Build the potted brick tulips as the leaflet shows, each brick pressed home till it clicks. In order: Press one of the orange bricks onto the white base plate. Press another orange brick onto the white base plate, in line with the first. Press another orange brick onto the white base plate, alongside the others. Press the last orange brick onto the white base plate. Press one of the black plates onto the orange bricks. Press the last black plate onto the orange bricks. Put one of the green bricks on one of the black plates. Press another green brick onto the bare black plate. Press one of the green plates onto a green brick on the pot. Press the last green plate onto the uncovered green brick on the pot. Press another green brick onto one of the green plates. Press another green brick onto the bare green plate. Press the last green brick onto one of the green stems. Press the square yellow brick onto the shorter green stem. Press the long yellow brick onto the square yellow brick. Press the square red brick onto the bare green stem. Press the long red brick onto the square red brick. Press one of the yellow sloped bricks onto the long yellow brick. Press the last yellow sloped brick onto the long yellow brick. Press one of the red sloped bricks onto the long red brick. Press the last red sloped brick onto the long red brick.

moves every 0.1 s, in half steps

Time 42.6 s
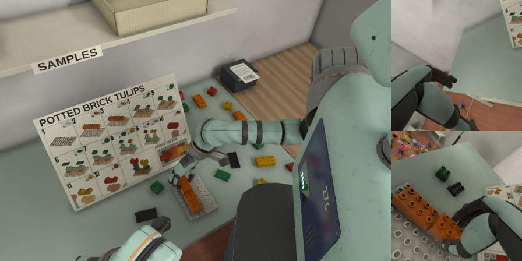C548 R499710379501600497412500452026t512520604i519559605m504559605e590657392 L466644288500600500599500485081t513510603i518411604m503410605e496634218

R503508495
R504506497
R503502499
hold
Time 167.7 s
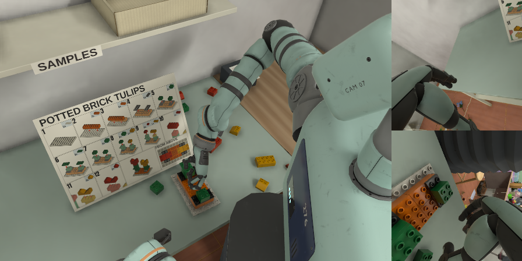C548 R501697376440580503524521405027t513512590i513567591m505536562e562616439 L466655288500600500599500485081t513510603i518411604m503410605e481608210

R511496504494536506500
R511496504494536506500
R510496506494536506500
R509496508494536506500
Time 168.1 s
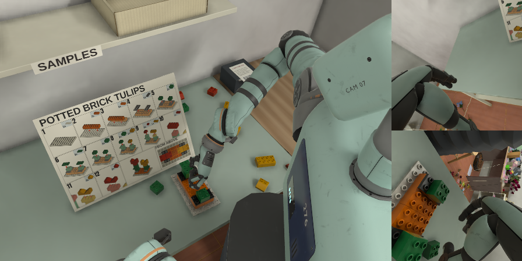C548 R503696377439578516496517401027t513512590i513567591m505536562e574622437 L466655288500600500599500485081t513510603i518411604m503410605e481608210

R511496509497536505500
R512496511497538505500
R511496513497538505500
R509496512497536505500
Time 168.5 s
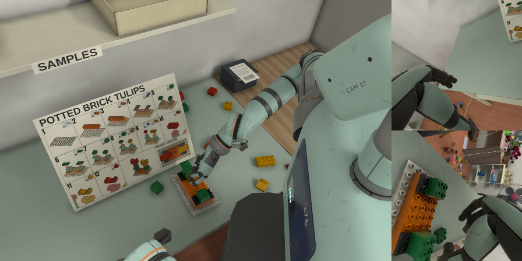C548 R505696381443577530468513406027t513512590i513567591m505536562e590632431 L466655288500600500599500485081t513510603i518411604m503410605e481608210

R508496514497536505500
R509496517497538505500
R512496520497538505500
R517496535495536504500
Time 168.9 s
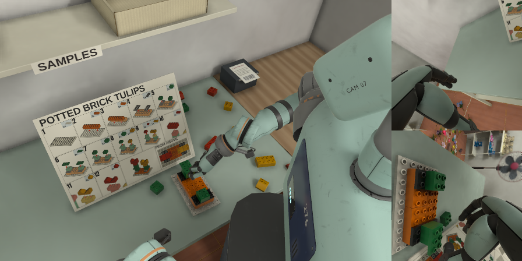C548 R508695386452576543442509419027t513512590i513567591m505536562e603641419 L466655288500600500599500485081t513510603i518411604m503410605e481608210

R521496548496536503500
R522496558498538503500e551510450
R520496562498538503500e545510452
R519496564496536503500e533508461
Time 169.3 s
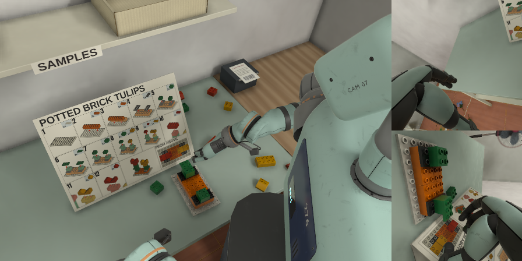C548 R513695400464577553421505439027t513512590i513567591m505536562e614643410 L466655288500600500599500485081t513510603i518411604m503410605e481608210

R517496567496536503500
R514496570495536502500
R509496574495536502500
R507498577495538502500
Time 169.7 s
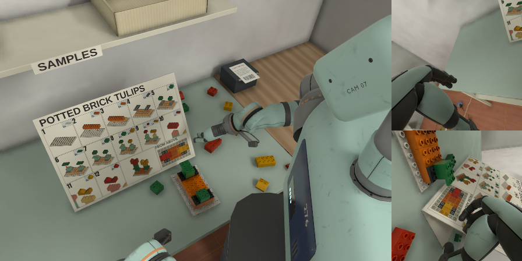C548 R516695417479579557407502463027t513512590i513567591m505536562e618644405 L466655288500600500599500485081t513510603i518411604m503410605e481608210

R505498581493538501500
R500498585490536501500
R494500588490534501500
R486500591488534500500
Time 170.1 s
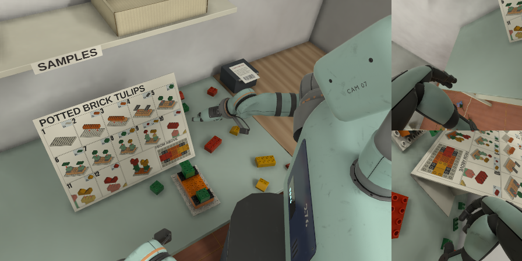C548 R516696437494584554401500490027t513512590i513567591m505536562e614647406 L466655288500600500599500485081t513510603i518411604m503410605e481608210

R478500593484534500500
R466502593481530501500
R454506591478528502500
R439508585474524501500
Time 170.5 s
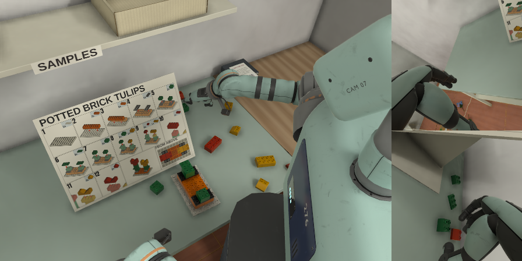C548 R508698457505592539401499513027t513512590i513567591m505536562e601648416 L466655288500600500599500485081t513510603i518411604m503410605e481608210

R426508575470520504500
R416510560469516506500e390500537
R407514544467512506500e381504525
R404516524468510507500
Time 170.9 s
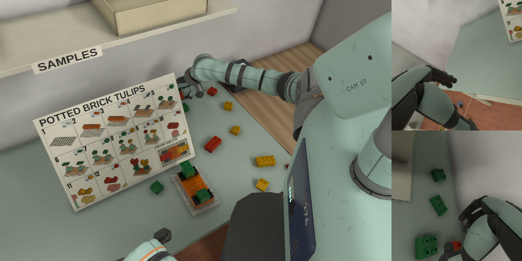C548 R489703469505599514403501525027t513512590i513567591m505536562e577647424 L466655288500600500599500485081t513510603i518411604m503410605e481608210

R408522508472512509500
R427526496480516507500
R449528489490518506500
R474516493495512504500
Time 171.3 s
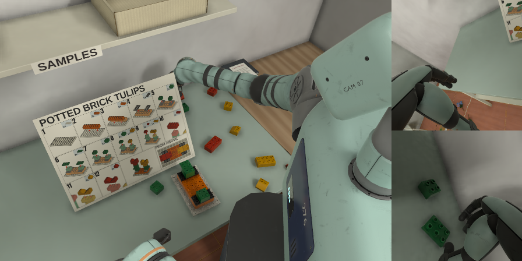C548 R474710468500600500407501536027t513512590i513567591m505536562e557650423 L466655288500600500599500485081t513510603i518411604m503410605e481608210

hold
hold
R501496498502500501500
R499496497
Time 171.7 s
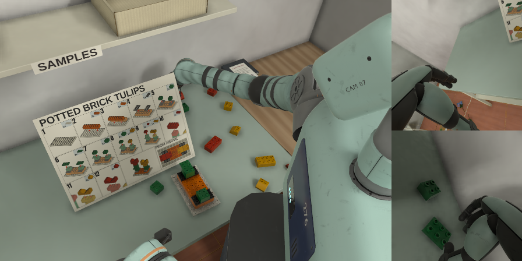C548 R474710468500600500407500537027t513512590i513567591m505536562e556650422 L466655288500600500599500485081t513510603i518411604m503410605e481608210

hold
hold
hold
R502494497
hold
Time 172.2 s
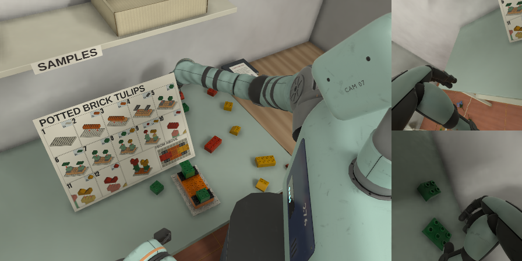C548 R474710468500600500407500537027t513512590i513567591m505536562e556650422 L466655288500600500599500485081t513510603i518411604m503410605e481608210

hold
hold
R501512498500502500500
R501530498500504500500
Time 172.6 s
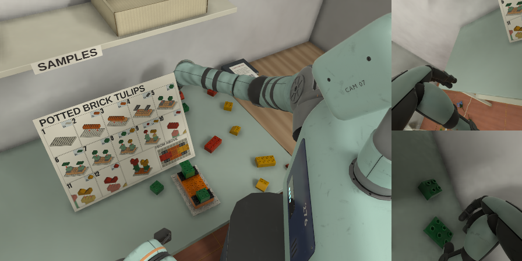C548 R474712468500600500408500538027t513512590i513567591m505536562e555650422 L466655288500600500599500485081t513510603i518411604m503410605e481608210

R501532498
R503528499
R503520499
R502512497t500502500i500497500
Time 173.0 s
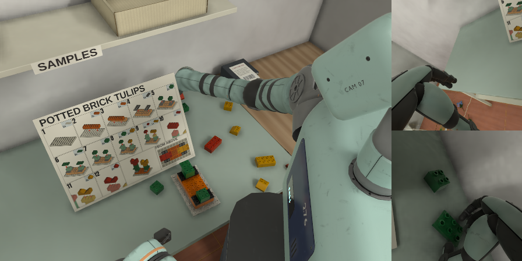C548 R474718468500600500408500539027t513512590i513567591m505536562e552652420 L466655288500600500599500485081t513510603i518411604m503410605e481608210

R502506497t500504500i500495500
R501504498t500504500
Rt501504500i501495500
R504500497i501495500
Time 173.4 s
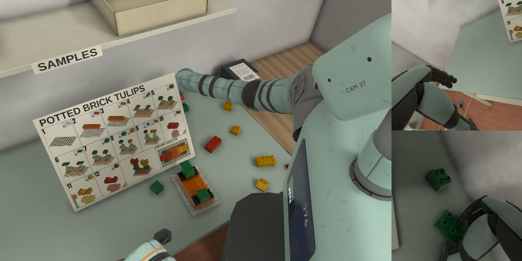C548 R474719468500600500408500539020t514516590i514562591m505536562e551652419 L466655288500600500599500485081t513510603i518411604m503410605e481608210

hold
Rt500501500i500496500
R503498499t500502500i500496501
R503496499t499500500i500499500
Rt500506499i501494498m500500498
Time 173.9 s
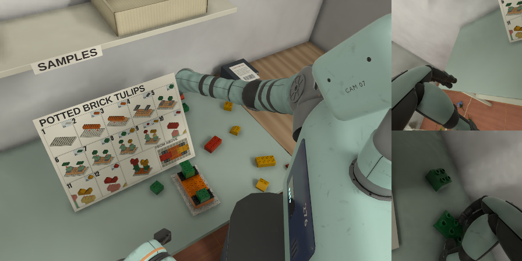C548 R474719468500600500408500539018t514517590i514558591m505536562e551652419 L466655288500600500599500485081t513510603i518411604m503410605e481608210

Rt501512497i502489495m500500497
Rt501514495i502487494
Rt502515495i503485494m500500497
R501496498t502516495m500500497
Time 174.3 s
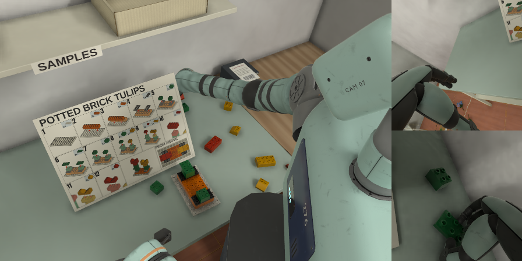C548 R474719468500600500408500539016t514518591i515558591m505536558e551652419 L466655288500600500599500485081t513510603i518411604m503410605e481608210

hold
R501496498t501516494m500500497
R501490498
R504482497
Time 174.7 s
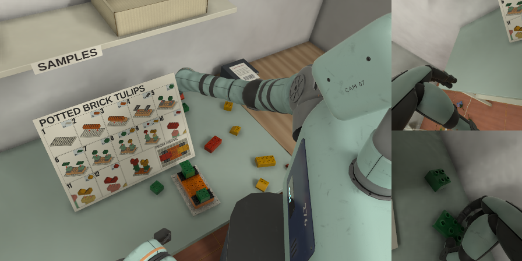C548 R474718468500600500408500539016t514519591i516558592m505536555e552652419 L466655288500600500599500485081t513510603i518411604m503410605e481608210

R511470497500496500500m500501498
R522462494500494500500
R546456487500490500500
R571452480500484500500
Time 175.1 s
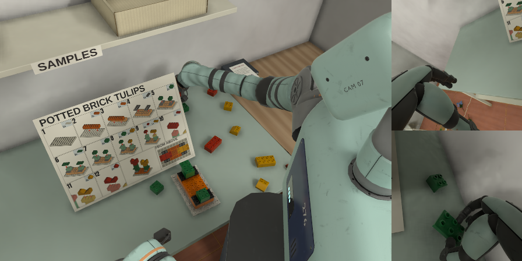C548 R481710466500600500406500533016t514519591i516558592m505537554e562651422 L466655288500600500599500485081t513510603i518411604m503410605e481608210

R587456471500480500500
R594464463498480499500
R596470455497480501500
R593474449499480502500e599478487
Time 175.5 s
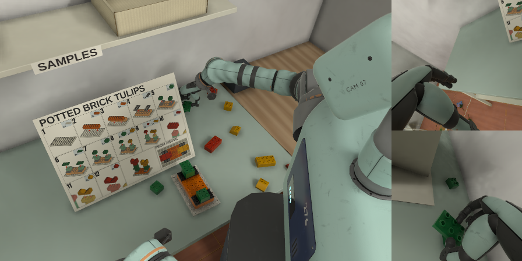C548 R502703458500600501402500518016t514519591i516558592m505537553e586646423 L466655288500600500599500485081t513510603i518411604m503410605e481608210

R588478442500478500500e594478479
R585480435498478499500e587476476
R578482427498480499500
R571484418498480499500
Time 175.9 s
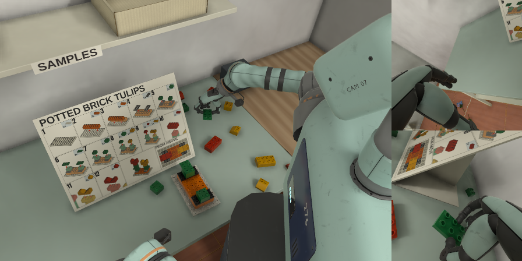C548 R517700445500600501400500505016t514519591i516558592m505537553e606641418 L466655288500600500599500485081t513510603i518411604m503410605e481608210

R563488412498480499500
R553488406498480499500
R538492400498480499500e548492460
R527494396497480501500e535500462
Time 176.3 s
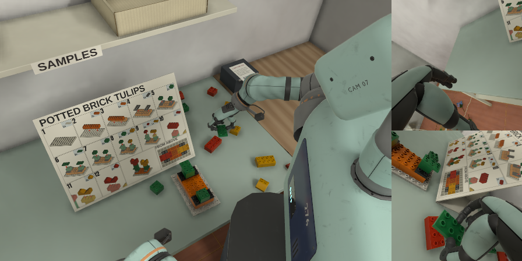C548 R530698422501600501401501487016t514519591i516558592m505537553e619637409 L466655288500600500599500485081t513510603i518411604m503410605e481608210

R514496393499478502500t502515494i501484492m500500499e526506466
R503498392500478500500e513514473
R492498392498480499500e499524477
R482500393498480499500e487536479
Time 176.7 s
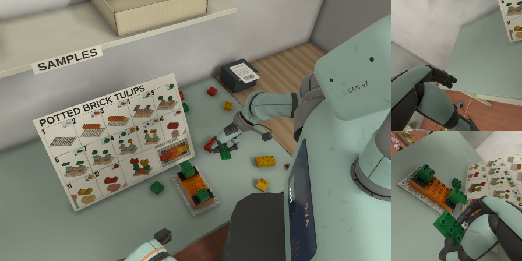C548 R529698398501600501404501472016t515519591i514558592m505537553e623640402 L466655288500600500599500485081t513510603i518411604m503410605e481608210

R474502396498480499500e474548481
R467504399497480501500
R460506404499480502500
R456508411500480500500
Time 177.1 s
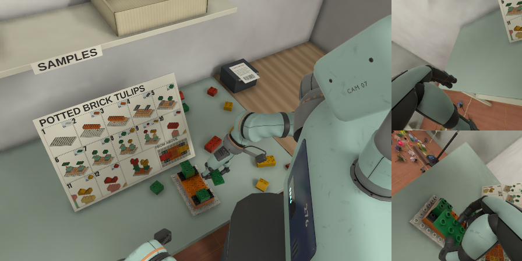C548 R521700376500600501409501458016t515519591i514558592m505537553e615652398 L466655288500600500599500485081t513510603i518411604m503410605e481608210

R462512428498484499500e448552482
R470514447498488499500e459540479
R484508471
R498500492499498502500
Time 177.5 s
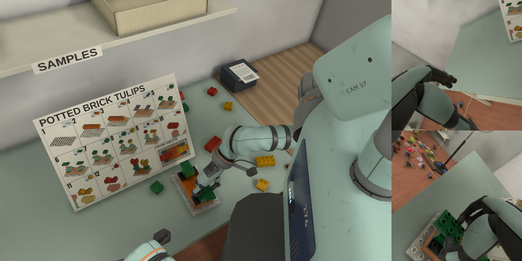C548 R516702367501600501413501451016t515519591i514558592m505537553e606661394 L466655288500600500599500485081t513510603i518411604m503410605e481608210

hold
hold
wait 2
R500498500
hold
